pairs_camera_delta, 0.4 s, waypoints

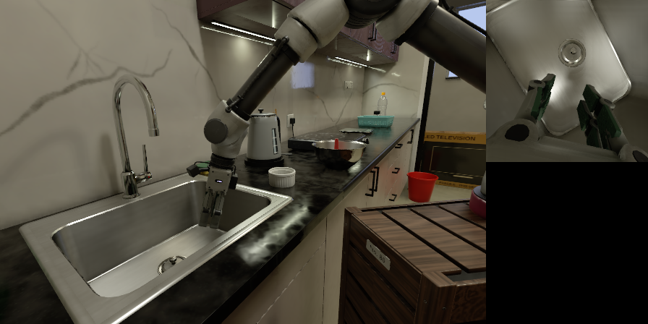R -91 148 660, -24 94 23, -8 -26 96, 50. Camera 452, -5 -97 -25

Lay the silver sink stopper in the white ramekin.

position x=-79 y=+88 z=+9 rotation rx=-0.6 ry=-4.4 rz=-2.8
